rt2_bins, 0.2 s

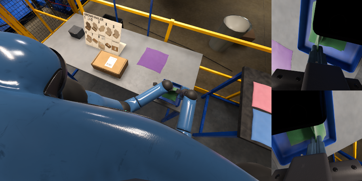R 534 -154 93, 46 14 -88, 89 -1 46, 3. L 535 -57 94, 46 -11 -88, -89 1 -46, 3. Base. Camera 84 24 896, 36 17 -92, 42 -91 0

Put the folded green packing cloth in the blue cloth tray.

0 120 127 121 128 126 128 243 120 128 121 128 124 128 255 128 128 128
